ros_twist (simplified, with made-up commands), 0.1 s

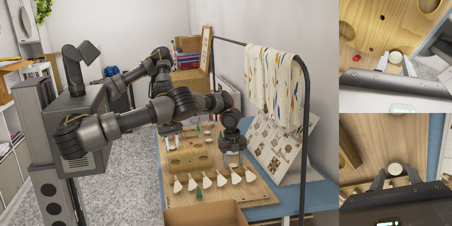R 649 -59 776, 0 0 -100, 100 1 0, 56. L 404 130 802, 0 0 -100, -96 -26 0, 36. Base. Camera 349 -1137 1407, 5 95 -32, 99 -8 -11

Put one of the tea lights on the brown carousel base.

right_twist: {linear: {x: 0.003, y: 0.002, z: -0.006}, angular: {x: 0.00, y: 0.00, z: 0.00}}
right_gripper: {position: 0.056}
left_twist: {linear: {x: 0.000, y: 0.000, z: 0.000}, angular: {x: 0.00, y: 0.00, z: 0.00}}
left_gripper: {position: 0.033}
cmd_vel: {linear: {x: 0.000, y: 0.000}, angular: {z: 0.00}}
